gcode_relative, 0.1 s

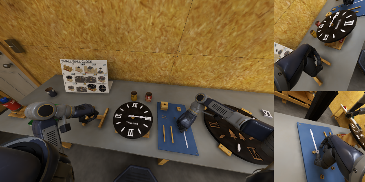R 417 -260 13, -2 1 -100, -75 66 2, 12, tips 18 28 107, 17 67 108, 6 44 74, -10 40 66, -22 39 59. L 331 302 144, 0 0 -100, -82 57 0, 0, tips 17 -40 106, 19 -51 108, 7 -44 68, -10 -41 60, -22 -40 55. Base. Camera 114 12 633, 70 10 -70, 15 -99 0

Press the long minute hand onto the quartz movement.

T1 G91 G1 X0.3 Y-0.1 Z-2.2 A0.0 B0.0 C0.0 S12.6
T2 G91 G1 X0.0 Y0.0 Z0.0 A0.0 B0.0 C0.0 S0.5
